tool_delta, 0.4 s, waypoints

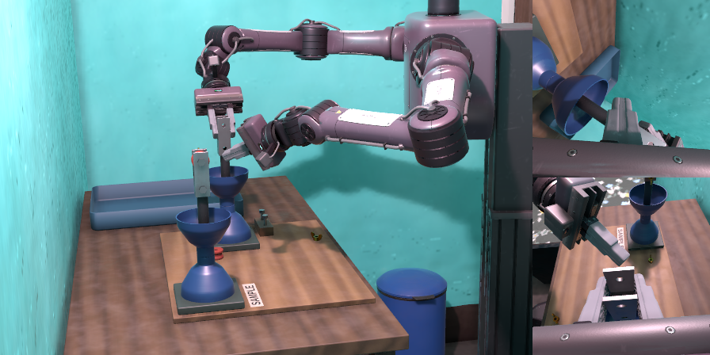R -111 399 1900, 14 61 -78, -98 0 -18, 28. L -97 437 1832, -77 39 51, -49 -87 -8, 0. Base. Camera 683, -1 26 97, 100 3 0

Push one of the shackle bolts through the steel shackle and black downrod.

R499500501500500500489 L452465489508506547527 B500500500
